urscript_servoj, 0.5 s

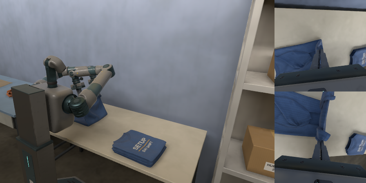R joints 113 -7 -94 105 -64 97 103, 389 90 1027, 2 -32 -95, 10 -94 32, 4. L joints 99 37 -87 100 -74 80 -111, 616 106 1026, 2 -33 -94, 10 -94 33, 5. Torso joints 651. Base. Camera -677 -1122 1664, 81 49 -32, 53 -85 5
servoj([1.9768, -0.1267, -1.6320, 1.8253, -1.1209, 1.6843, 1.7967]) # right
rq_move(248) # right
servoj([1.7304, 0.6475, -1.5129, 1.7395, -1.2941, 1.3918, -1.9403]) # left
rq_move(244) # left
set_torso([0.651])
set_base([0.000, 0.000, 0.0000])

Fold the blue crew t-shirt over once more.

servoj([1.9798, -0.0275, -1.6506, 1.9148, -1.1170, 1.6790, 1.8334]) # right
rq_move(250) # right
servoj([1.7319, 0.5294, -1.5218, 1.6663, -1.2923, 1.3718, -1.9510]) # left
rq_move(246) # left
set_base([-0.005, 0.021, 0.0383])
